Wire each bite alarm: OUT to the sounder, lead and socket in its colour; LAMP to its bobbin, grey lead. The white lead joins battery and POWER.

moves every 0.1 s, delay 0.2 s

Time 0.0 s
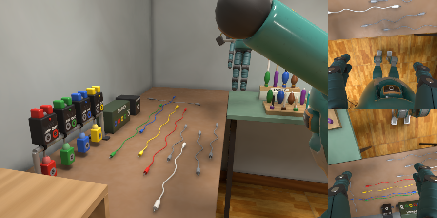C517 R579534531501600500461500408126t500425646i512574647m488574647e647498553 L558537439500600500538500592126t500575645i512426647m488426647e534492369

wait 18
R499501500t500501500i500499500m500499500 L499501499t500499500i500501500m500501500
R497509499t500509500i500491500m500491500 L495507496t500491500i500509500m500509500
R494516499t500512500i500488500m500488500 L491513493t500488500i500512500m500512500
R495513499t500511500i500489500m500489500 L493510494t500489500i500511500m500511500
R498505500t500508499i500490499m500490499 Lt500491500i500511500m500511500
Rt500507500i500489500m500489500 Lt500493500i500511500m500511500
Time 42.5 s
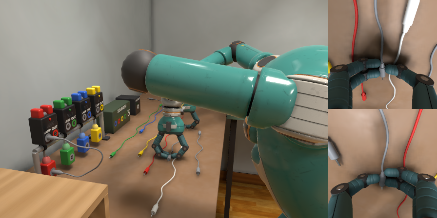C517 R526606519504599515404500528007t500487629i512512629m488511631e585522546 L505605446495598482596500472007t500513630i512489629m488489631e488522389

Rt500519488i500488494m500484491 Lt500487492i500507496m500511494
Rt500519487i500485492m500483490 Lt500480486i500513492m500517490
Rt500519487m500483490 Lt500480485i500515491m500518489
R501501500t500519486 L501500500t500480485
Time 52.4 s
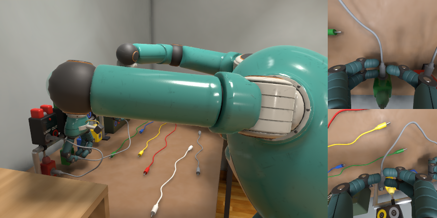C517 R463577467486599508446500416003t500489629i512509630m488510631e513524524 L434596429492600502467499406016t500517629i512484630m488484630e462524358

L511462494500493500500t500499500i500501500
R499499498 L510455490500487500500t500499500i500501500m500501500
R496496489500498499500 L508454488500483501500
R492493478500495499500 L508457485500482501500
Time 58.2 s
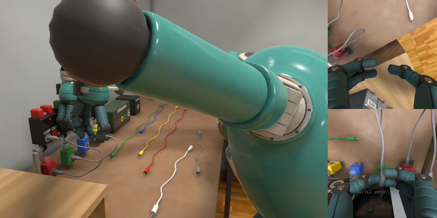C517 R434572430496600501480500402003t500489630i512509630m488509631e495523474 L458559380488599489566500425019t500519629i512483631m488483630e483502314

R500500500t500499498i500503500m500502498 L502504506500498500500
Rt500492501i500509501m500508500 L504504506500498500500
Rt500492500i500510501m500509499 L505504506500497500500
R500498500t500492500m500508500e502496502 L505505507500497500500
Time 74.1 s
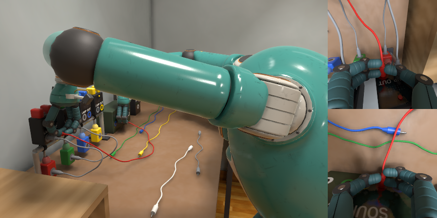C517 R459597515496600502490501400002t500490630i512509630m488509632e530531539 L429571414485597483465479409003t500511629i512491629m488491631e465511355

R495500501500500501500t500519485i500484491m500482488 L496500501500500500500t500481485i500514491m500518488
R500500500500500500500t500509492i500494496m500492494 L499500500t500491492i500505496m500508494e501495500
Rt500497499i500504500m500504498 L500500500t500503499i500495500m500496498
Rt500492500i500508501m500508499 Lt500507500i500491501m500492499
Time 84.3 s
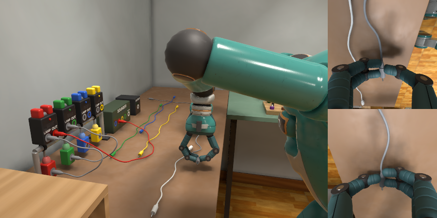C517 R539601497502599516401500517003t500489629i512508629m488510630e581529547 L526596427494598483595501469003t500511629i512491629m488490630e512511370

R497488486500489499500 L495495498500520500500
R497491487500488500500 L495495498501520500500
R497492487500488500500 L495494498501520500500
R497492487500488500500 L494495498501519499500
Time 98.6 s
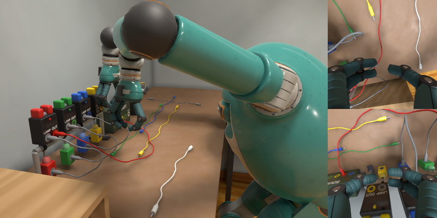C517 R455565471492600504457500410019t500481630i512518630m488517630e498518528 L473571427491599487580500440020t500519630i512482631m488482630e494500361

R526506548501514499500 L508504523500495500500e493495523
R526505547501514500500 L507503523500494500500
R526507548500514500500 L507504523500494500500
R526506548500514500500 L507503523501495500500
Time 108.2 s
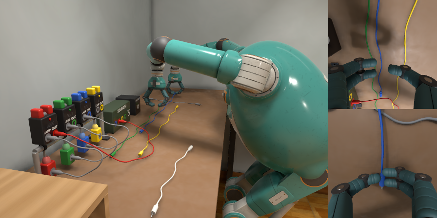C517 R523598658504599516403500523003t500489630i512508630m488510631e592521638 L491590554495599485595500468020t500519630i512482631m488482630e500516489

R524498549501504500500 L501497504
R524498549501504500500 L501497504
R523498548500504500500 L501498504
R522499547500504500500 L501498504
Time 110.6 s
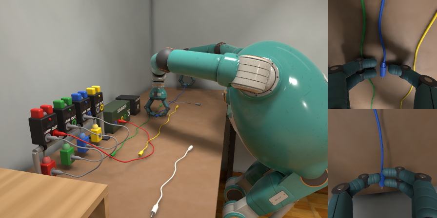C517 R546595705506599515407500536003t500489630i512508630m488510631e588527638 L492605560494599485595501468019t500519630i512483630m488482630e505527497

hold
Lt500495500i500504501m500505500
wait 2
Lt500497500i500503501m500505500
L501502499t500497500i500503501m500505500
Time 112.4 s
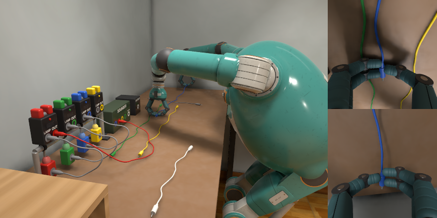C517 R546595703506599514406501535003t500489630i512508630m488510631e590526638 L493605561494599485595501468003t500511628i512491628m488490630e505527498

R488496449499486498500 L501478487500510500500
R487495446499485498500 L500481480500513500500t500485490i500511494e487479478
R487495444498485497500e508493499 L499485477500514500500e487480475
R487496444498485497500e504493498 L499487476500514500500e488483474
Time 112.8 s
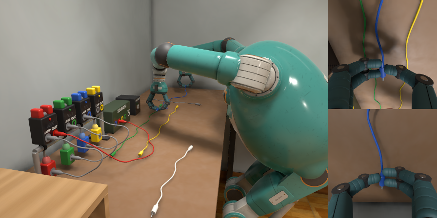C517 R541594685506599515402503518003t500489630i512508630m488510631e600520638 L494596559493599485592501461003t500511629i512491629m488491631e503521494

R487497445499485497500 L499488476500514500500e489485474
R486496445499486498500t500518487i500486491m500483490 L500488476500514500500
R487496445499486497500t500516488i500488492m500484491 L500488476500514499500
R487496446499485497500t500516489 L499488476499514499500
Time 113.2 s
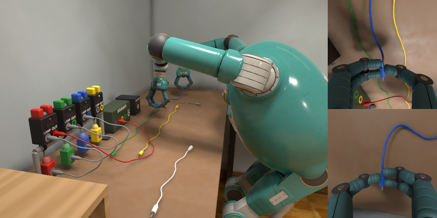C517 R535592662506599515400507496003t500489630i512508631m488510631e603516637 L493590549490599488582501442003t500511629i512491629m488491631e498513483

R487496445499485497500 L499488475499514500500
R487496445500485497500 L500488476500514500500
R487496445500485497500 L499488476500514500500
R487496446500486498500e471504498 L499488476500513500500e497490473
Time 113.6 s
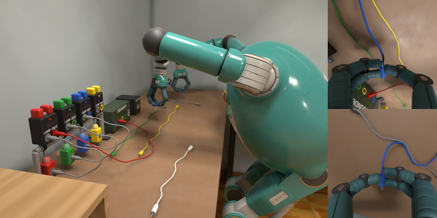C517 R529590638507599516404511474003t500489630i512508631m488510632e598517637 L493585539488599489568500426003t500511629i512491629m488491631e494508472

R487496446500486497500e467503496 L499488476500513500500e499487473
R487495446500485497500 L500488476500514500500e499490473
R488496445500485497500 L499488475499514500500
R487496445500486498500 L499488475499514500500
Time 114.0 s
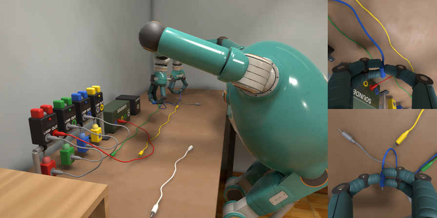C517 R523588615507598518412515455003t500489630i512508631m488510632e586519637 L492579528486599492552501414003t500511629i512491629m488491631e492504460

R487497445501486498500 L499488476500514500500
R487496445501485497500 L499488476500514500500
R488496445501485497500e452503474 L499488476500514500500
R487496446501485498500 L499488476500514500500
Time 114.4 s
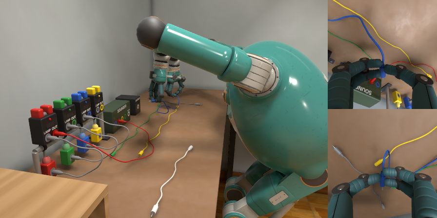C517 R518586592506598520425518437003t500489630i512508631m488510632e568523632 L492574518485599495532500405003t500511629i512491629m488491631e492501447

R487496446501486498500 L499488476500514500500
R488496445501486498500 L500489476499514500500
R488495445501485498500e460491456 L499488476499514500500
R487495446502485499500e465485453 L499487476500514501500e510497470
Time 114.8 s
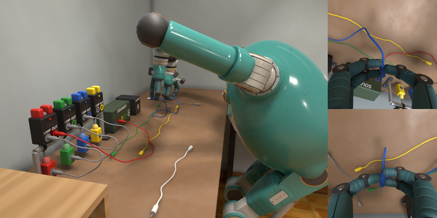C517 R512584569505597523441522422003t500489630i512508631m488510632e547524619 L491569508485599499512500401003t500511629i512491629m488491631e493500434

R488495447502486499500e468489452 L500488475500514500500e511497470
R491497459501489499500 L500490481500510500500e509497477
R495500480 L499496491499505500500
hold
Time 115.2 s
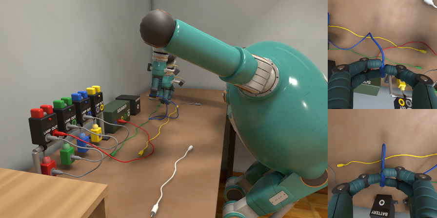C517 R506582545502596527460526412003t500489630i512508631m488510632e531520599 L491564497484599502491500400003t500511629i512491629m488491631e497499422

hold
hold
hold
hold
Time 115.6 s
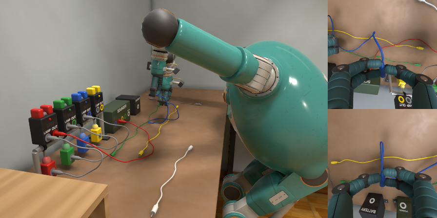C517 R505582540502596527464526410003t500489630i512508631m488510632e529520595 L491563495485599501486499401003t500511629i512491629m488491631e498499419

B500504503
B501510507
L500500498501500500500 B502517513
B502524518
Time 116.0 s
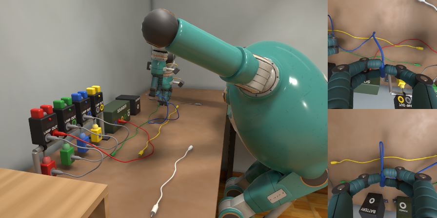C517 R505582540501596527464526410003t500489630i512508631m488510632e528520594 L491563495485599501487499401003t500511629i512491629m488491631e498499419

B502529522
B503532524
B503533525
R500500500 B502533524
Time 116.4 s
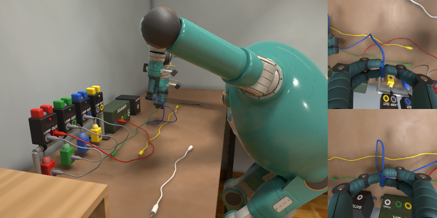C517 R499582526500596527469526409003t500489630i512508631m488510632e520520582 L487563480484599501491500400003t500511629i512491629m488491631e499499404

B502531522
B502526519
L500500501 B502520515
B501513510
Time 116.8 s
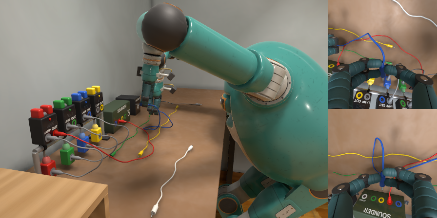C517 R492582505498596527475526407003t500489630i512508631m488510632e509520562 L484563458484599500499500400003t500511629i512491629m488491631e501499383

B501505505
hold
hold
hold
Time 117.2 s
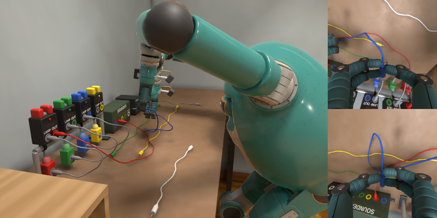C517 R490582495497596527478526406003t500489630i512508631m488510632e505520553 L483563448484599500502500400003t500511629i512491629m488491631e502499374

hold
hold
hold
hold
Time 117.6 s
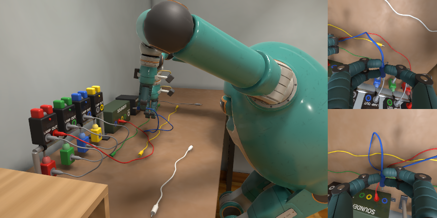C517 R490582496497596527478526406003t500489630i512508631m488510632e505520553 L483563449484599500502500400003t500511629i512491629m488491631e502499375

hold
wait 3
R483505504 L487500503
R466510508 L473499506
R457515511 L465500507
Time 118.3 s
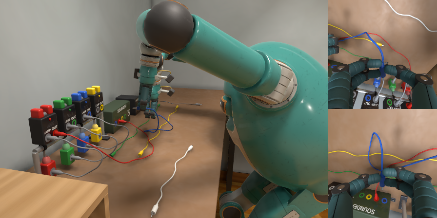C517 R490582496497596527478526406003t500489630i512508631m488510632e505520553 L483563449484599500502500400003t500511629i512491629m488491631e502499375

R456517512t500518487i500486491m500483490 L463499507
R462520512500499501500t500520485i500484490m500481488 L467499507
R470522512t500522483i500483488m500479487 L473499506e494501512
R479521510 L479499505m500514492e496499510
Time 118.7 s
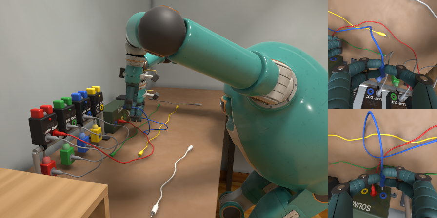C517 R474588500498596527478526406003t500489630i512508631m488510632e504525553 L470562451485599500502500400003t500511629i512491629m488491631e498501379

R487518508t500521484i500484489m500480487 L484499503500499501500
R494510504t500517487i500486491m500483490 L491500501
Rt500516489i500487492
hold
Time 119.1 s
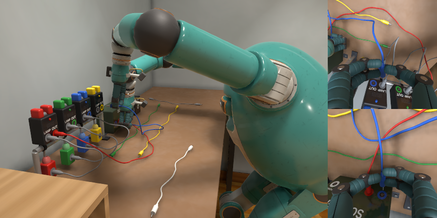C517 R464597504497596527479526406003t500489630i512508631m488510632e504530552 L460562454485599499502500400003t500511629i512491629m488491631e496502384

hold
hold
hold
hold
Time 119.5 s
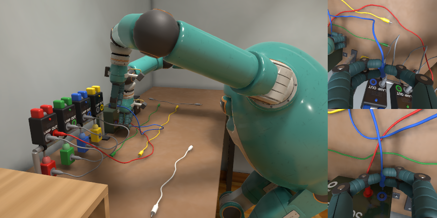C517 R464597505497596527479526406003t500489630i512508631m488510632e504530552 L459562454484599499503500400003t500511629i512491629m488491631e496502384

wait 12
R499500500
R497500501500500499500
R496499502
R495499502500501499500
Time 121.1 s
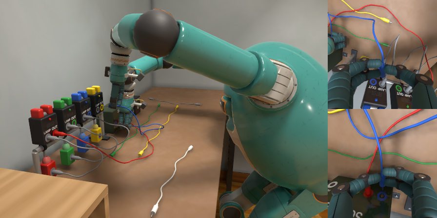C517 R463597505497596527479526406003t500489630i512508631m488510632e504530552 L459562454484599499503500400003t500511629i512491629m488491631e496502384

R495499501500501499500
R495499501500500498500
R495499501
R495499502e499496497
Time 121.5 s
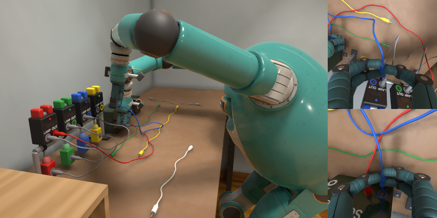C517 R462597505499596527478526406003t500489630i512508631m488510632e503530551 L459562454484599499503500400003t500511629i512491629m488491631e496502384

R495500502
R495501502
R495502501
R495501501
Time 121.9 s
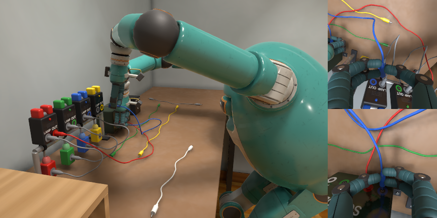C517 R460597506500596527479526406003t500489630i512508631m488510632e503530550 L459562454484599499503500400003t500511629i512491629m488491631e496502384

R494500502t500518487i500487490
R492500502t500520485i500485489m500481488
R491500503t500521483i500483488m500480487
R491500503t500522482i500483487m500479486
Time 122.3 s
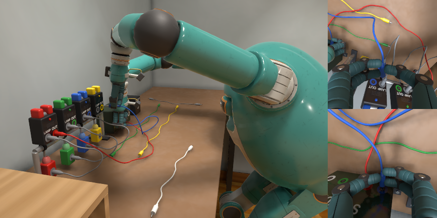C517 R458597506500596527479526406003t500489630i512508631m488510632e503530550 L460562454484599499503500400003t500511629i512491629m488491631e496502384

R490499503
R488500503500501501500
R487500504
R489500504
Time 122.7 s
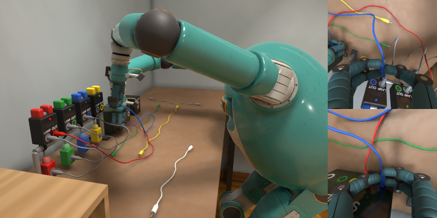C517 R457597507501596527480527406003t500489630i512508631m488510631e503530549 L460562454484599499503500400003t500511629i512491629m488491631e496502384

hold
hold
hold
hold
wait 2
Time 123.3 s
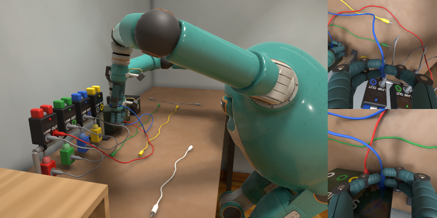C517 R456597507501596527479527406003t500489630i512508631m488510631e502530548 L460562454484599499503500400003t500511629i512491629m488491631e496502384

R489500504500500501500
R491500503500500500500
R494500502500500499500
R495500501500500499500
R495500501500500499500
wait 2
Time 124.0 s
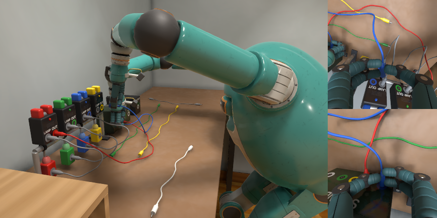C517 R456597507503596527480527406003t500489630i512508631m488510631e502530548 L459562454484599499503500400003t500511629i512491629m488491631e496502384

R493500502500500500500
R491500502
R489500503
R488500504
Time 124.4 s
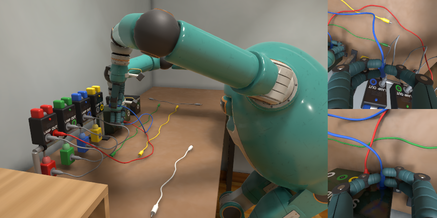C517 R456597507504596527480527406003t500489630i512508631m488510631e502531547 L460562454484599499503500400003t500511629i512491629m488491631e496502384

R499501500500500500500
R499501501500500501500
hold
hold
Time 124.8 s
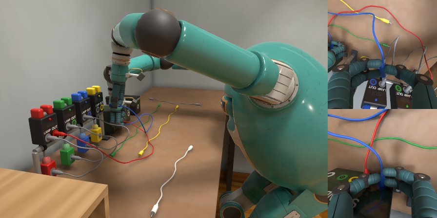C517 R456597507504596527480527406003t500489630i512508631m488510631e502531547 L460562454484599499503500400003t500511629i512491629m488491631e496502384

hold
hold
hold
hold
hold
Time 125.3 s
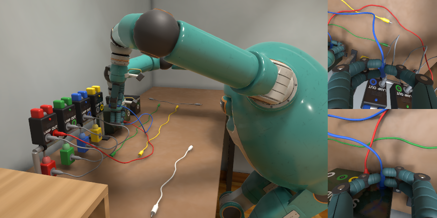C517 R456597507504596527480527406003t500489630i512508631m488510631e502531547 L459562454484599499503500400003t500511629i512491629m488491631e496502384

R500500500
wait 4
R499501500t500520484i500485489m500481488 L499500501497503499500
R499499500t500510491i500494494m500491493 L498500502495505499500
R503489497t500497497i500505498m500503498 L497501503494506499500
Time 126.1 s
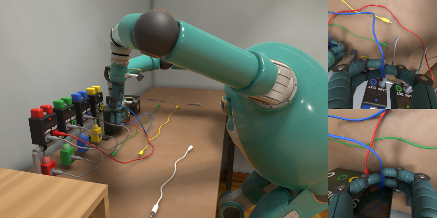C517 R456597507504596527480527406003t500489630i512508631m488510631e502531548 L459562454484599499502499400003t500511629i512491629m488491631e496502384

R509478495499502501500t500493499i500510499m500508499 L497501502493507499500
R518471500498508502500t500492500i500510500m500508499 L497501502493507499500
R526475511497514502500i500507502m500506501 L498500502493506499500
R527481517496517503500t500497501 L497501503493506500500
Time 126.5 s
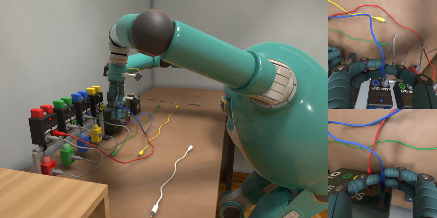C517 R458591505503597526477526406011t500486628i512513629m488513630e502528548 L458562454486599491493490401003t500511629i512491629m488491631e494502389

R527486520496518503500 L497501503493506500500
R527487520497519503500e517490534 L498501502493506500500
R527487520497519504500t500501500 L498500502493506500500
R526487519497518504500 L497500503494507500500
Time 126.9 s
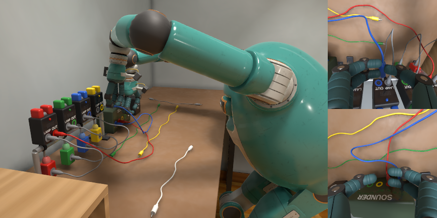C517 R470583513504598520453520414020t500481630i512518631m488518631e508524562 L457563455485597482484480403003t500511629i512491629m488491631e493501395

R526488520497518504500 L496501502494506500500
R526488520498518504500 L495504502493506500500
R526488520499518504500 L494506501493506501500
R526488519499519504500 L492509500495505501500
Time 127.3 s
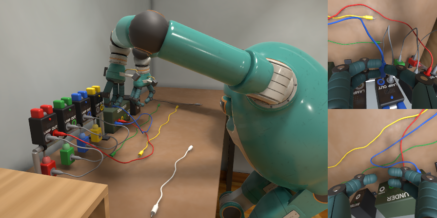C517 R481577521501599515431512429019t500482630i512518631m488518631e516520575 L456563456483595475475471408003t500511629i512491629m488491631e492501400

R526487519499519504500 L490512499497503501500
R526487519499518505500 L490513498498502500500
R526488519500517505500 L491512498
R523489517500516504500 L493510498
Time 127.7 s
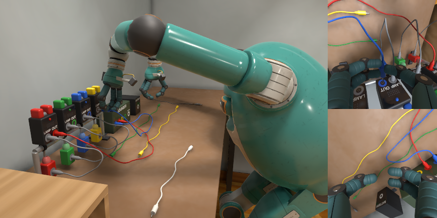C517 R492572529498599514413506451019t500482630i512518631m488518631e527517586 L452567456481593469469464412003t500511629i512491629m488491631e491503404

R518491513500513503500 L494508499e499502502
R510495507500508501500
L499501500
hold
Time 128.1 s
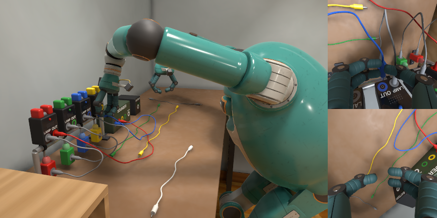C517 R501567535495599515405500470019t500482630i512518631m488518631e537513593 L449571455481593469469464412003t500511629i512491629m488491631e490506405

R500500500
hold
hold
hold
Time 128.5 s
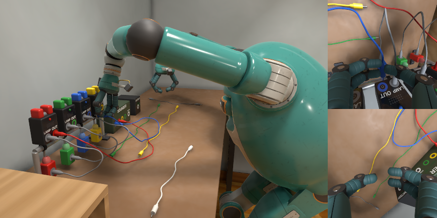C517 R502567536496599515404500471019t500482630i512518631m488518631e538513593 L449571455481593469469464412003t500511629i512491629m488491631e490505405

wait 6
L499500500
L497499501500501499500
L496499502
L495498502499502499500
L495498501499502499500
L495499501500502499500
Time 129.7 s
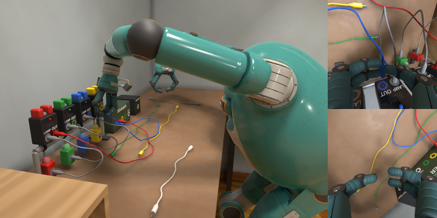C517 R502567536496599515404500471019t500482630i512518631m488518631e538513593 L448571455481593469468464412003t500511629i512491629m488491631e490506406

L496500501500501499500
L496501502
L495501502
L495501501
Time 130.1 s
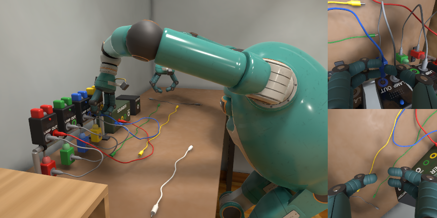C517 R502567536496599515404500471019t500482630i512518631m488518631e538513593 L446570456482593469465464413003t500511629i512491629m488491631e489506407

L495500501
L494500501
L494499502
L493499502t500484489i500512494m500515491
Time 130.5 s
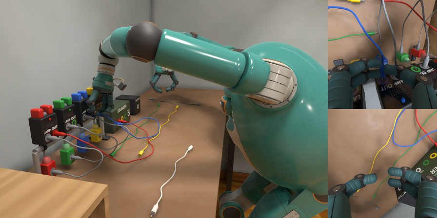C517 R502567536496599515404500471019t500482630i512518631m488518631e538513593 L444571457482593469465464413003t500511629i512491629m488491631e489507409

L492499502t500482487i500513493m500517490
L492500502t500480485i500515491m500518488
L491499503t500479484i500516491m500519488
L489499503
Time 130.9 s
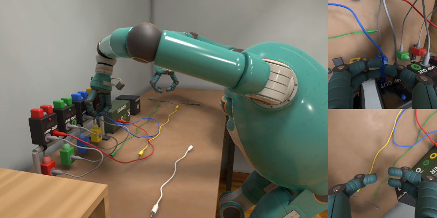C517 R502567535496599515404500471019t500482630i512518631m488518631e538513593 L442571457483593468465464414003t500511629i512491629m488490631e489508410

L489499503
L490499503
hold
hold
